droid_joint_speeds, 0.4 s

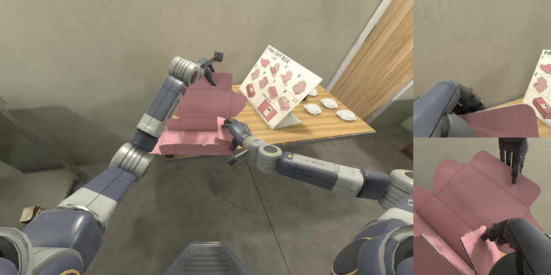R joints 54 70 -111 107 -10 -36 86, 555 -93 861, 50 23 -84, 78 30 55, 96, tips 15 -10 123, 21 98 126, 4 107 125, -12 107 121, -28 103 103. L joints -2 65 -31 64 16 -57 49, 732 -30 1037, 39 -48 -79, -92 -15 -36, 39, tips 15 -20 124, 21 -74 125, 4 -74 125, -12 -75 122, -27 -77 109. Torso joints 506. Base. Head 0 49. Camera 111 -1 1365, 66 0 -75, 0 -100 0

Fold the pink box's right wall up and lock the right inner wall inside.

[0.00, 0.00, 0.00, 0.00, 0.00, 0.00, 0.00, 0.16, 0.003, 0.000, 0.002, 0.000, -0.007, 0.004, 0.000, 0.000, 0.000, 0.000, 0.000, 0.000, 0.000, 0.000, 0.000, 0.09, -0.34, -0.05, 0.79, -0.25, -0.32, 0.16, 0.59, 0.000, 0.000, 0.000, 0.000, 0.000, 0.000, 0.000, 0.000, 0.000, 0.000, 0.000, 0.000, 0.000, 0.000, 0.000, 0.000, 0.000, 0.000, 0.000, 0.00, 0.00]
